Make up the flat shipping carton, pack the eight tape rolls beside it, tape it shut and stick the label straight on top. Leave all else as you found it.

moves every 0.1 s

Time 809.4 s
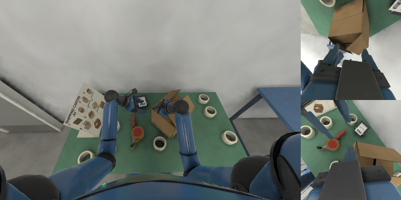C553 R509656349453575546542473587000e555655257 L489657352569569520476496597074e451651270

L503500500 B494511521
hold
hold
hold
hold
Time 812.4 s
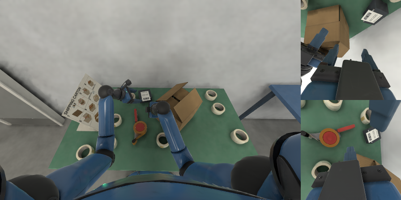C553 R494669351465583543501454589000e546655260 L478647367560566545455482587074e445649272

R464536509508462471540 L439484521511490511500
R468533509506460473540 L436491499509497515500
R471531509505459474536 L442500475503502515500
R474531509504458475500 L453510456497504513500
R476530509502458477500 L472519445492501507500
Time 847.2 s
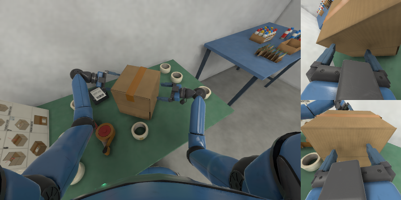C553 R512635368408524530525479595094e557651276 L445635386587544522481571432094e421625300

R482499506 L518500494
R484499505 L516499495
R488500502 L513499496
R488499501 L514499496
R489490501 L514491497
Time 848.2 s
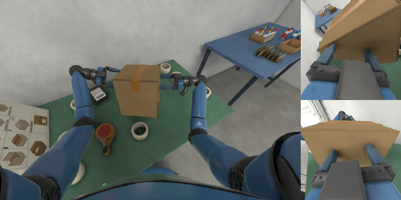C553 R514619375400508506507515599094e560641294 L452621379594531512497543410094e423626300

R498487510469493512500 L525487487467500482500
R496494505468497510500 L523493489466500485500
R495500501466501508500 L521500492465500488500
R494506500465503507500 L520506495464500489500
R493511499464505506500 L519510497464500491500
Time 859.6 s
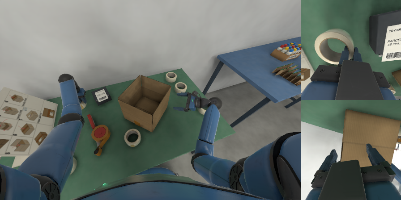C553 R542655363420545540471529409094e560653266 L371675373497600502598503521018e409618303

B522441553
B521442552
B519445548
B517450543
B515458537
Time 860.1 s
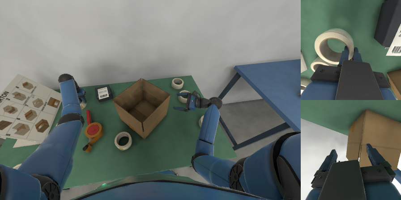C553 R542655363420545540471528409094e561653268 L370675373497600502598503521018e410618302

B512466530
B508476522
R498499499 B504487512
hold
hold
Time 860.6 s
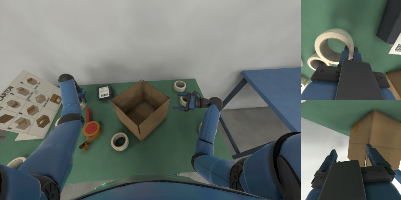C553 R542655363420545539471528409094e562653268 L371675373497600502598503521018e410618301

hold
hold
hold
R505504512513492486460
R507507523526483472460
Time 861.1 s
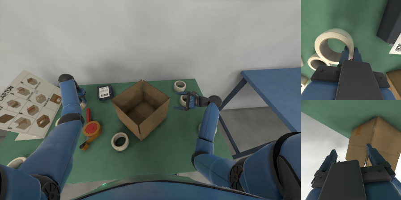C553 R543656366423551540484545412092e562652270 L371675373497600502598503521018e410618302

R507508527529479468460
R508508528528477467466
R509508528526476466500
R510508527524475466500
R511508527522473466500
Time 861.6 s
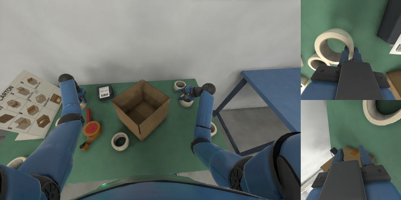C553 R547661380442571540549570448050e563647284 L371676373497600502598503521018e411618302

R511507528520472466500
R510506528518471465500
R510506527517470465500
R511507527515469465500
R511507526512469465500
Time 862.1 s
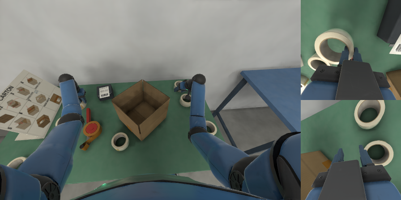C553 R554666398475587542596520518050e560640296 L371676373497600502598503521018e411618302

R510506526510469464500
R510506525508468464500
R510506523506468464500
R510507521504467464500
R509509518501467464500
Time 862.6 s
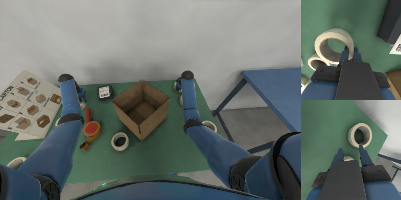C553 R559669411507588548558457570050e555635304 L371676373497600502598503521018e411618302

R508509514499470467500
R504505507499481480500
hold
R500500499501499499500
hold
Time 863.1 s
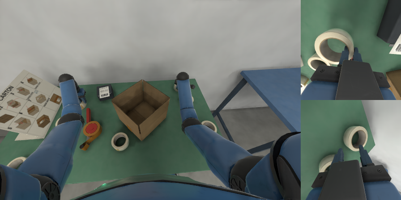C553 R560672414518585550528447580050e552634305 L371676373497600502598503521018e411618302

R500500500
hold
R501502501
R504513507
R507524514
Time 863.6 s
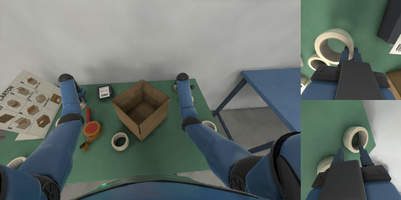C553 R562676417518585550528447580050e552633307 L371676373497600502598503521018e411618302

R508529517
R508528517
R506521513
R503513507
R502506503500500500460
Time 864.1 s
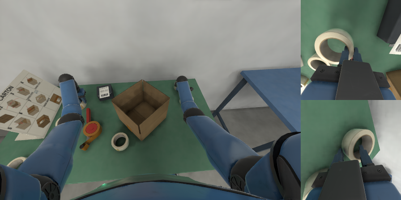C553 R564688423518585550528447580050e554624315 L371676373497600502598503521018e411618302

R501502500500500500460
R500499500500500500460
hold
R500499500500500500461
hold
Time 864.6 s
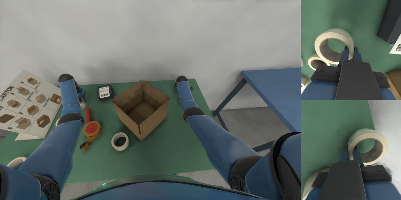C553 R564687424518585550528447580017e554623316 L371676373497600502598503521017e411618302

hold
hold
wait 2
R501482500
R501466500
R500471501
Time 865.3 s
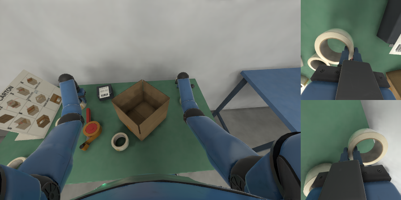C553 R564679423518585549528447580017e554625314 L371676373497600502598503521017e411618301

R500489499
hold
hold
hold
R500499500501500500500
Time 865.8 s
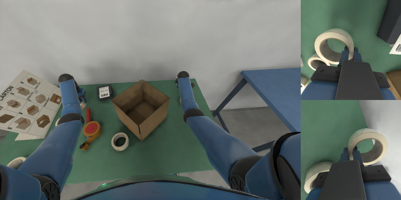C553 R564678423518585549528448580017e554625314 L371676373497600502598503521017e411618301

R500497499 L500497499
R500493499e500496499 L500494499e500495500
R500488499e500489500 L500489499e500489500
R500483500e500484500 L500483499e500484500
R500479499e500481500 L500479499e500481500
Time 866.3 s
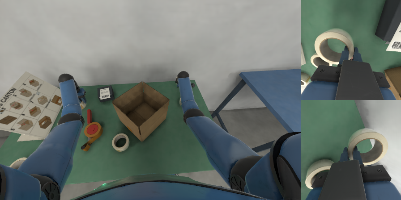C553 R564677423518585550528447580017e554626314 L371675373497600502598503521017e411619301

R500475499e500479500 L500475499e500479500
R500471499e500479500 L500471499e500478500
R500474499e500479500 L500474500e500478500
R500477499e500479500 L500477500e500478501
R500478500e500479500 L500478500e500479500
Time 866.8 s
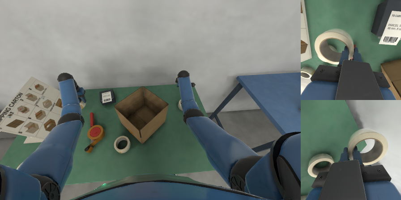C553 R564676423518585550528447580017e554626314 L371674373497600502598503521017e411619302

R500478500e500479500 L500478499e500480500
R500478499e500480500 L500478499e500480500
R500479499e500480500 L500479499e500480500
R500479499e500480500 L500479499e500480500
R501478499e500480500 L500478499e500479500
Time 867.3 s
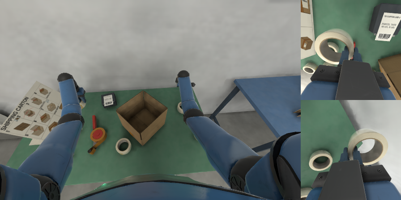C553 R564676423518585550528447580017e554626314 L371674373497600502598503521017e411619301

R501478499e500479500 L500478500e500479500
R500479500e500479500 L500478500e500479500
R500479500e500480500 L501479499e500480500
R500478499e500480500 L500479499e500480500
R500477499e500480499 L500478499e500479500
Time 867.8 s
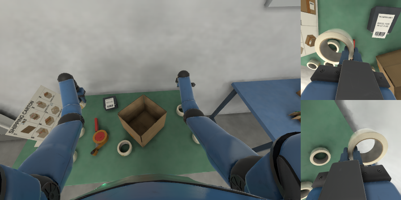C553 R564676423518585550528447580017e554626314 L371674373497600502598503521017e411619301

R500478499e500479500 L500477499e500479500
R500478499e500479500 L500478499e500479500
R500480499e500479500 L500480499e500479500
R500484499e500479500 L500484500e500479500
R500490500e500486500 L500490500e500486500
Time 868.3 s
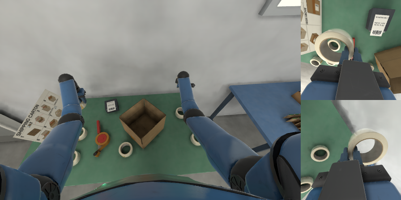C553 R564678423518585550528447580017e554626314 L371676373497600502598503521017e411619302

R500495500
L500498499
hold
hold
hold
